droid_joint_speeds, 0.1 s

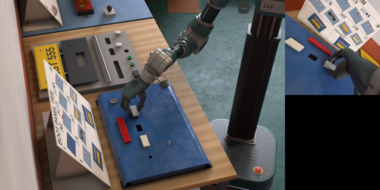R joints 0 19 20 105 -4 -82 41, 451 -444 61, 3 2 -100, 54 -84 0, 20, tips 15 29 124, 24 64 125, 6 64 125, -10 43 56, -22 42 51. Torso joints 760. Base. Camera 1623 -112 1271, -71 -18 -68, -26 97 1

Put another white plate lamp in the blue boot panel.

[-0.02, -0.01, 0.00, 0.00, -0.01, 0.02, 0.01, 0.95, 0.000, 0.000, 0.000, 0.000, 0.000, 0.000, 0.000, 0.000, 0.000, 0.000, 0.000, 0.000, 0.000, 0.000, 0.000, 0.000, 0.000, 0.000, 0.00]
